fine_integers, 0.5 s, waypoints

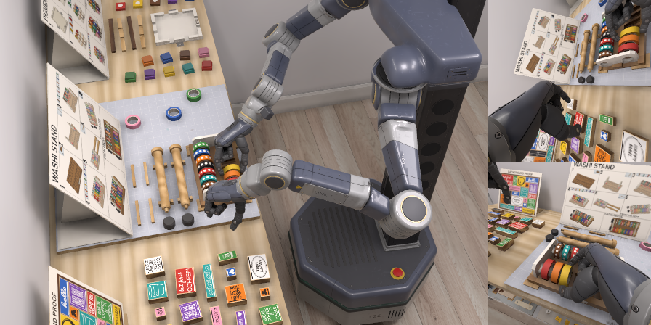R 475 133 53, 5 54 -84, 99 7 10, 28, tips 14 16 124, 15 73 126, 7 45 64, -10 43 57, -22 42 52. L 521 369 161, 22 26 -94, -75 66 0, 34, tips 15 -13 124, 15 -80 126, 6 -44 74, -10 -40 66, -21 -39 60. Base. Camera 567 1299 1476, -7 -64 -77, -99 13 -2
47461,13321,5309,-18271,-20212,-6400,2806,1409,1600,12425,1479,7346,12570,669,4467,6372,-1013,4275,5718,-2217,4168,5211,52113,36930,16137,-11649,25661,2070,3391,1509,-1294,12442,1484,-8007,12564,640,-4363,7389,-962,-4032,6594,-2099,-3871,5958,0,0,0

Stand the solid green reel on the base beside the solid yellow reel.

47959,10959,8902,-18425,-22114,-5510,4124,1405,789,12430,1485,8440,12569,669,4401,7005,-1012,4174,6138,-2170,4018,5522,52105,36953,16136,-11649,25659,2069,3370,1502,-1304,12443,1519,-8072,12563,642,-4314,7370,-964,-4033,6610,-2076,-3873,5960,0,5,-1
